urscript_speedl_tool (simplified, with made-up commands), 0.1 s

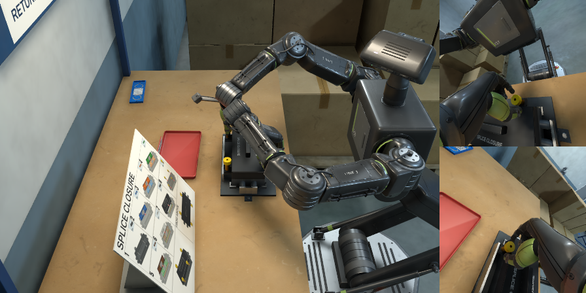R 6 903 1223, 0 100 0, 10 0 99, 22, tips 15 21 125, 15 72 125, 6 44 74, -10 40 66, -21 39 60. L 133 903 1048, 0 100 0, -91 0 -41, 22, tips 15 -21 125, 15 -72 125, 6 -44 74, -10 -40 66, -21 -39 59. Base. Camera 996, -2 63 78, 100 2 0

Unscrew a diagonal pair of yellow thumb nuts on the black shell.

right: speedl(in_tool([0.000, 0.000, 0.000, 0.00, 0.00, 0.00]), a=5)
right: rq_move(203)
right: set_thumb([0.002, 0.046, 0.001])
right: set_index([0.001, -0.026, 0.000])
right: set_middle([0.000, 0.000, 0.000])
right: set_ring([0.000, 0.000, 0.000])
right: set_little([0.000, 0.000, 0.000])
left: speedl(in_tool([0.000, 0.000, 0.000, 0.00, 0.00, 0.00]), a=5)
left: rq_move(202)
left: set_thumb([0.002, -0.041, 0.002])
left: set_index([0.001, 0.026, 0.000])
left: set_middle([0.000, 0.000, 0.000])
left: set_ring([0.000, 0.000, 0.000])
left: set_little([0.000, 0.000, 0.000])
set_base([0.000, 0.000, 0.00])
